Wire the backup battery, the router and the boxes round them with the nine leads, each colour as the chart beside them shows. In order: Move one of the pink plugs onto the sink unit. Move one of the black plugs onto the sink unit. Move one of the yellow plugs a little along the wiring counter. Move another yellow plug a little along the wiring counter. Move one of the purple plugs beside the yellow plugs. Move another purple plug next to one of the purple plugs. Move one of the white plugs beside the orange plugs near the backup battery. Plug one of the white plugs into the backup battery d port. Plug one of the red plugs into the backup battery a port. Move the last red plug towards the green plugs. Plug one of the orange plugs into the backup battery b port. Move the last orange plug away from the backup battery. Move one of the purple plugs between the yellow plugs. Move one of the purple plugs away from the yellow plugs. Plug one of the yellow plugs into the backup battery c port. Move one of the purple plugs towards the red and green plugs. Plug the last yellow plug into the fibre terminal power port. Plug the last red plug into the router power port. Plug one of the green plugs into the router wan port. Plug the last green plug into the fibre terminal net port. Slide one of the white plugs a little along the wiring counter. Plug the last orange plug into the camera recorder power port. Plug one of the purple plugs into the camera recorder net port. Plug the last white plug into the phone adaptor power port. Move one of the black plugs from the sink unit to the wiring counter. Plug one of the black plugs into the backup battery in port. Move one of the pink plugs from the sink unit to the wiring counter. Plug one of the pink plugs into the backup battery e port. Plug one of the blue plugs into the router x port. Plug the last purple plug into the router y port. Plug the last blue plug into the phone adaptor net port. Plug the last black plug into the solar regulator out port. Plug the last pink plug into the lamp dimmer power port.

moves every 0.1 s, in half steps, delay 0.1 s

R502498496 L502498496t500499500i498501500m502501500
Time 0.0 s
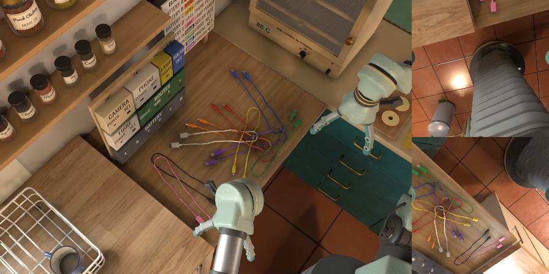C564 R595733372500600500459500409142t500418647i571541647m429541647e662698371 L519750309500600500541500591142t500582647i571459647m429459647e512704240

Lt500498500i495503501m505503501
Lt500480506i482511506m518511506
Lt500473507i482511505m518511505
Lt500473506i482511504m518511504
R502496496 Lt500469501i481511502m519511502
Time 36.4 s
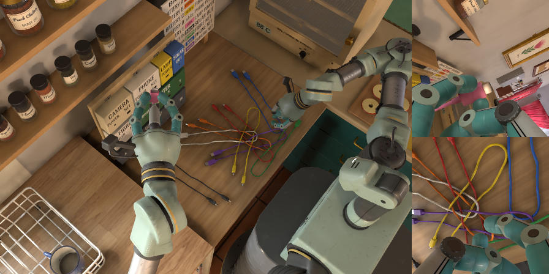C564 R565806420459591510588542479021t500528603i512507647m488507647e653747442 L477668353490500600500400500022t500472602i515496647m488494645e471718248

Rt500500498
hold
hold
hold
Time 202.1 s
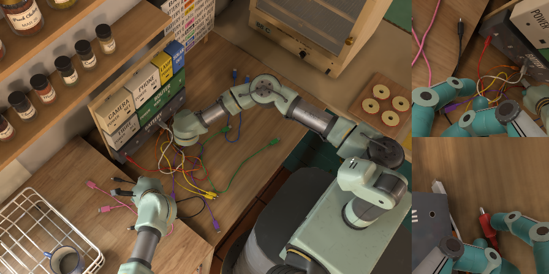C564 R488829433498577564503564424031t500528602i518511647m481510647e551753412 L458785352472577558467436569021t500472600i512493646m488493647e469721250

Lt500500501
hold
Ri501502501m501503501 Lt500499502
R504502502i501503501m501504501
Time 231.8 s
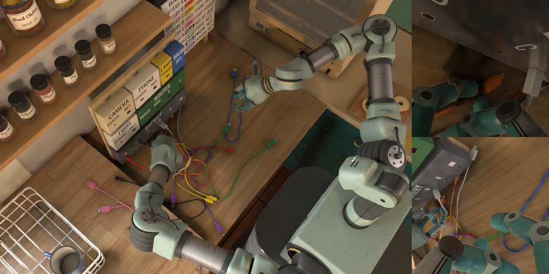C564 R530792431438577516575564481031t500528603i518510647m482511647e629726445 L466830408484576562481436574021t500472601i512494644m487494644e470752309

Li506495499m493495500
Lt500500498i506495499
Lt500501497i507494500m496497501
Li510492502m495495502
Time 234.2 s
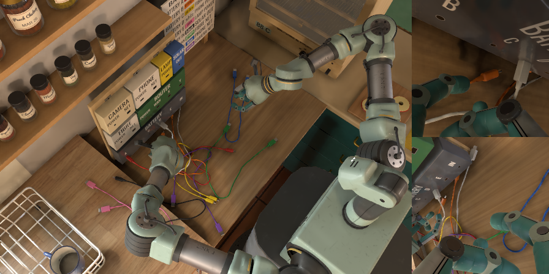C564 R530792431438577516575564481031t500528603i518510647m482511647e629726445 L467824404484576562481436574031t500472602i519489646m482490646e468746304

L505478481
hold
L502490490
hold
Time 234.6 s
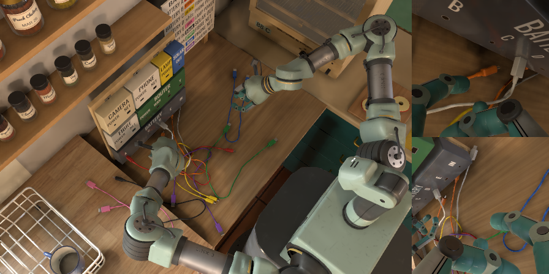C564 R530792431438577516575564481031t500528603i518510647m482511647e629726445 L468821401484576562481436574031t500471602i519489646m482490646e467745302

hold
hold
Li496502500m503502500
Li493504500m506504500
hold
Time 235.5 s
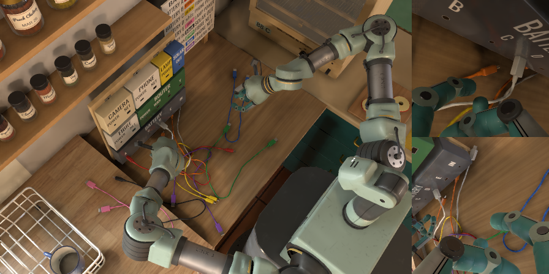C564 R530792431438577516575564481031t500528603i518510647m482511647e629726445 L468821401484576562481436574021t500472602i512493646m488493647e467744302

hold
hold
L498506507500498500500
L497512518500496500500
L493524532500494500500t500500498
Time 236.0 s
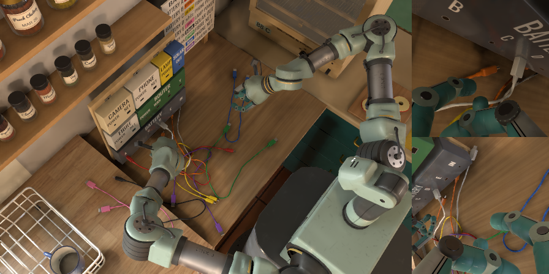C564 R530792431438577516575564481031t500528603i518510647m482511647e629726445 L467822402484577562480436574021t500472602i512493646m488493647e468745303

L491532542500494500500t500501498
L491536539500494500500
L492534528
L497528513
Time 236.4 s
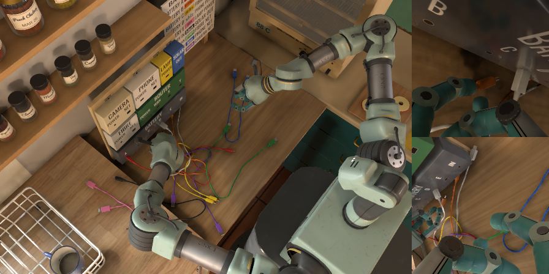C564 R530792431438577516575564481031t500528603i518510647m482511647e629726445 L466827409482577561478436574021t500472600i512493646m488493647e470750310

L500522503t500500501
hold
Lt500499502
Li499499501m500498501
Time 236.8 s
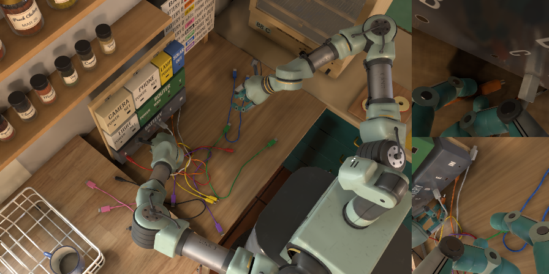C564 R530792431438577516575564481031t500528603i518510647m482511647e629726445 L465830410482577562478436573020t500472601i512494646m488495646e471753311

Li499497502m500497501
Lt500500498i499496502m499495501
Li499495502m499494501
Lt500501498i500494502m498493502
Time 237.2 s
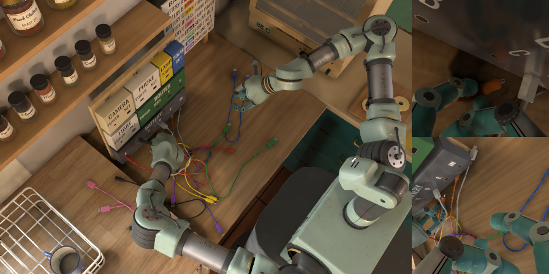C564 R530792431438577516575564481031t500528603i518510647m482511647e629726445 L465830410481577562478436573020t500472601i511494647m488494646e471752311

Li501493502
Li485506491m514506493
Lt500500501
Li487507493m512506494
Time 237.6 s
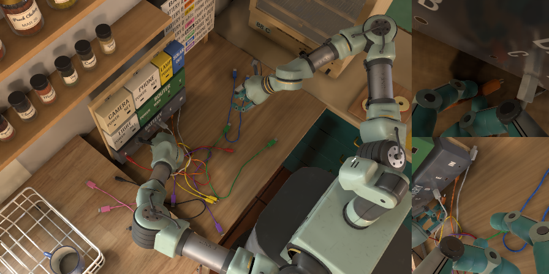C564 R530792431438577516575564481031t500528603i518510647m482511647e629726445 L466830410482577561478436573015t500472600i507496645m491496645e471753311

Lt500499502i490502495m509501496
Li491500496m508499497
Lm509498497
hold
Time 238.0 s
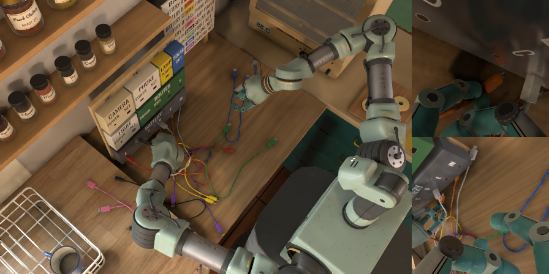C564 R530792431438577516575564481031t500528603i518510647m482511647e629726445 L465831410482577561478436573015t500472602i507497645m491497645e471753311

hold
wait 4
L499498496
hold
hold
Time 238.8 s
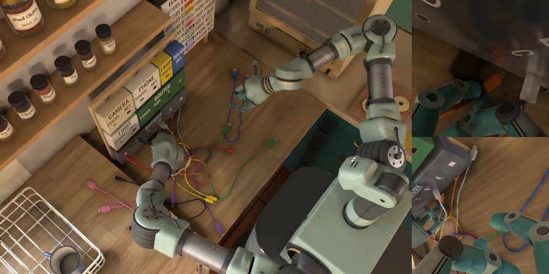C564 R530792431438577516575564481031t500528603i518510647m482511647e629726445 L465830410482577561478436573015t500471602i507497645m491496645e471753311

hold
hold
hold
L501498492
L504496486
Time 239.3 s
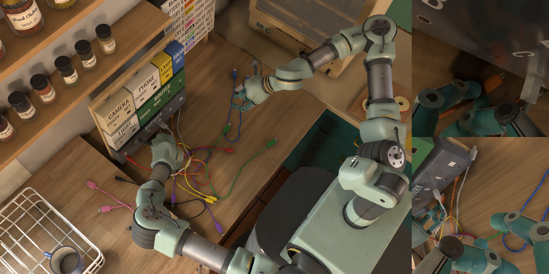C564 R530792431438577516575564481031t500528603i518510647m482511647e629726445 L465830410482577561478436573015t500471602i507497645m491496645e471753310

L508494475
L511490467e490490479
L512482461
L512472461500498500500
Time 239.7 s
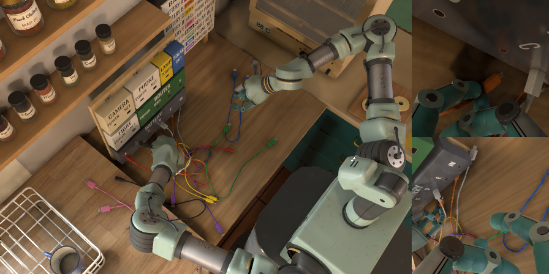C564 R529792431438577516575564481031t500528603i518510647m482511647e629726444 L466830406481577561478436573015t500471602i507496645m491496646e469752307

L513456468500494500500
L511442475500488500500
L512432480497478500500
L510428478496466498500e505446509
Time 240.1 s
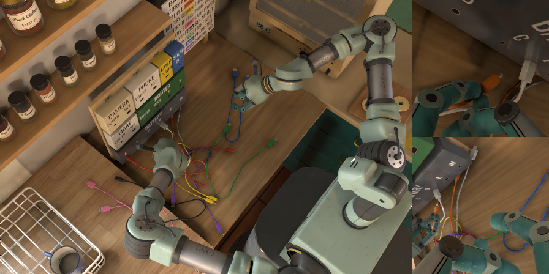C564 R530792431438577516575564481031t500528603i518510647m482511647e629726444 L468822401478577560474436572015t500471602i507496645m491495646e468746303

L510432468496456498500e507444512
L507440458496452498500
L499460446496450498500
L488478442495448497500
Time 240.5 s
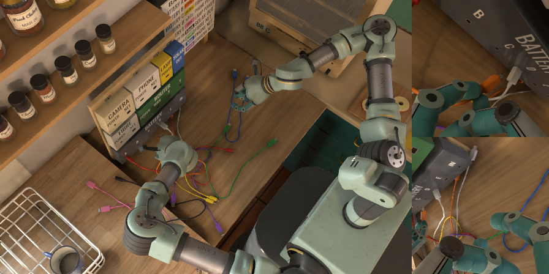C564 R530792431438577516575564481031t500528603i518510647m482511647e629726445 L468813396465578551456438565015t500471602i507496645m491495646e468738304

L472502451495448497500
L460522465495448497500
L456534485495452497500
L457538502496456498500
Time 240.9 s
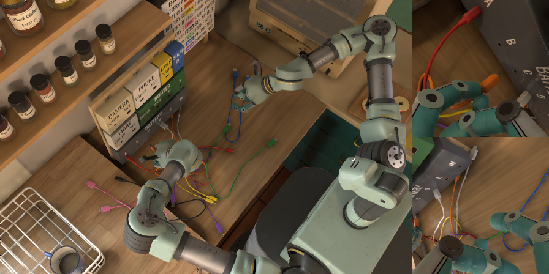C564 R530792431438577516575564481031t500528603i518510647m482511647e629726445 L463815389454581538438441551015t500471602i507496645m491495646e469738306

L464530510496464498500
L475522511499474498500t500501497i491502495
Li490503494
Lt500501498i489503493
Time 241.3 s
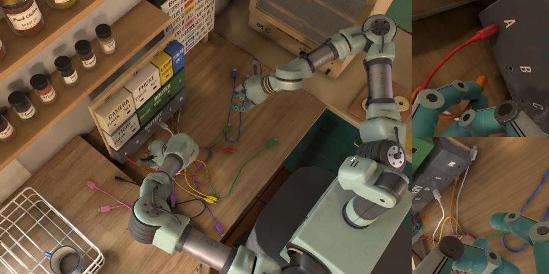C564 R530792431438577516575564481031t500528603i518510647m482511647e629726445 L458819391450582528429442541014t500472600i506496645m492495646e471741312

L499498498500498500500i488504493
L500498497t500500501
hold
Lt500499502
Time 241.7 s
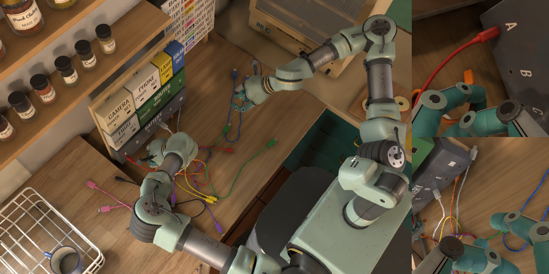C564 R530792431438577516575564481031t500528603i518510647m482511647e629726445 L458820391450582528429442541009t500472600i500501641m494493645e472742312

Lt500499502
hold
Lt500501499
Lt500501498m505504497
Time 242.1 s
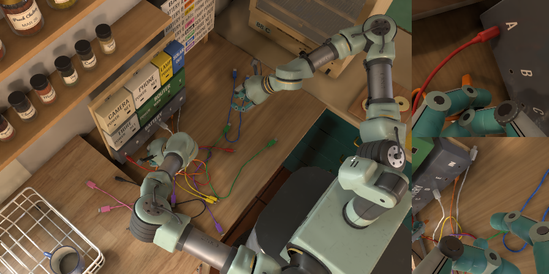C564 R530792431438577516575564481031t500528603i518510647m482511647e629726445 L458820391450582528429442541012t500472602i497503638m495491645e472742312

Lt500501498
Li513491509m493502502
Li512492508
Li512492507
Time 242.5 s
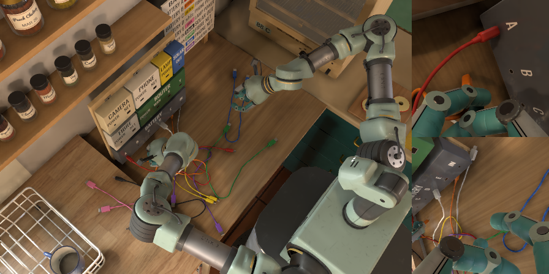C564 R530792431438577516575564481031t500528603i518510647m482511647e629726445 L458820391450582528429442541013t500472600i504499644m491492646e472742312

Lt500500501i508494503
Lt500499502
Li503498501
hold
